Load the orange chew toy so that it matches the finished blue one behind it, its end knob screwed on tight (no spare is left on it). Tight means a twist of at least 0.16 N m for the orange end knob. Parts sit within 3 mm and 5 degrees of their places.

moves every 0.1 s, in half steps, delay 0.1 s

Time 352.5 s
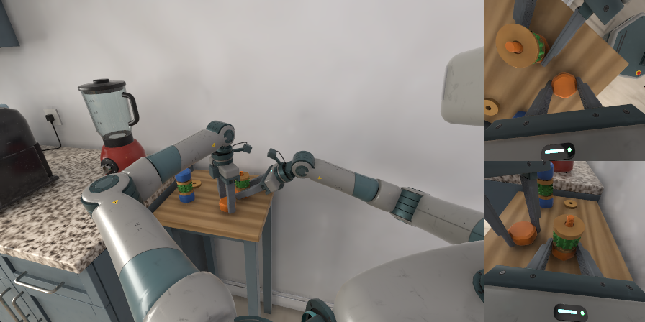C527 R493632443422555530536500593056e622620395 L482632421500600500549500413056e430576355

L503406497500400500500
L501396499500390500500e514420500
L501394499500386500500e516408496
R501498499 L501392499500384500500e518410496
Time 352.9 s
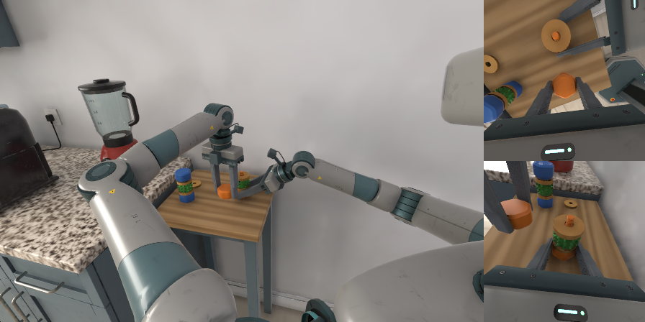C527 R493632443422555530536500593056e622620395 L482617421500600500589500455056e431568355

L504396499500384500500e523410495
L507400502500382500500e528416498
L520414509500382500500e539424507
L536434521500382500500
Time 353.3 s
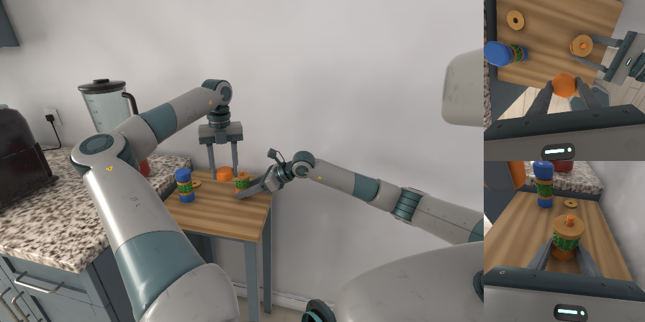C527 R493632443422555530536500593056e622620395 L483600421501600500598499519056e434553353

L554460531500384503500
L567488541500384503500
L571514543501384501500
L567536541503386500500
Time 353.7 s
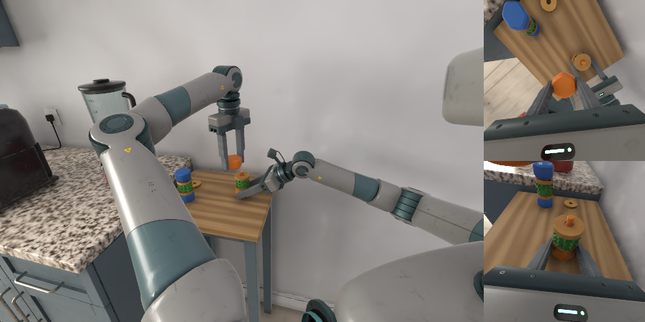C527 R493632443422555530536500593056e622620395 L490594426500600500571500570056e443545357

L553546533501398499500
L539546524501418499500
L527534513500444500500
hold
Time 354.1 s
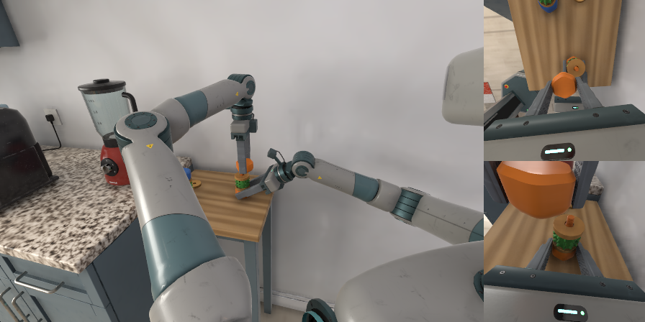C527 R493632444422555530536500593056e622620395 L500602432500600500516500599056e451546363

L507506502
hold
L501498499501498499500
hold
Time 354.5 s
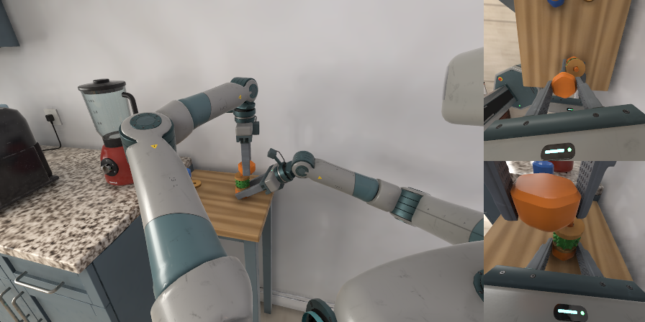C527 R493632444422555530536500593056e622620395 L501604433500600500507500600056e453546364

hold
hold
L490502518
L478506540
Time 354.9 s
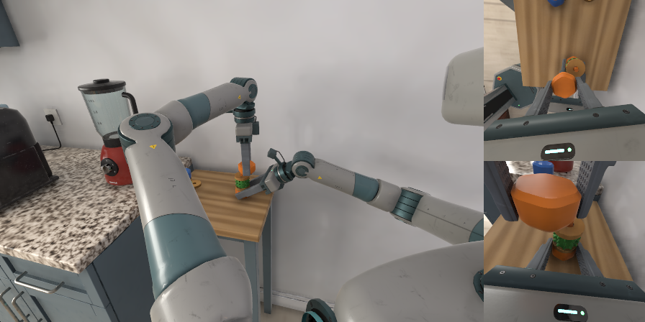C527 R493632444422555530536500593056e622620395 L501604433500600500507500600056e452547364

L473508553
L475508549
L485510531
L491514514
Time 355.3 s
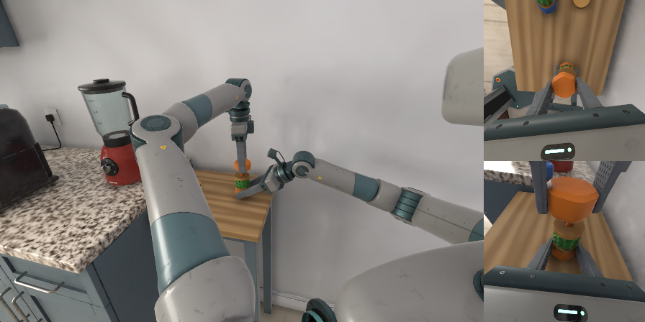C527 R493632444422555530536500593056e622620395 L497605441501600499507500600056e456549366

L498516504
L500516500
L501512499
hold
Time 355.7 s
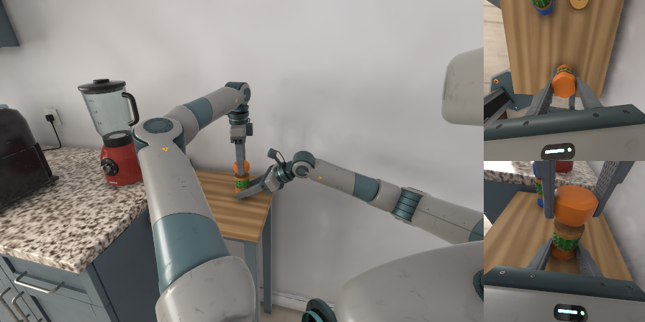C527 R493632444422555530536500593056e622620395 L496608443500600500507500600056e457550367

hold
hold
hold
L500500497500546500500
L500502497500594500500
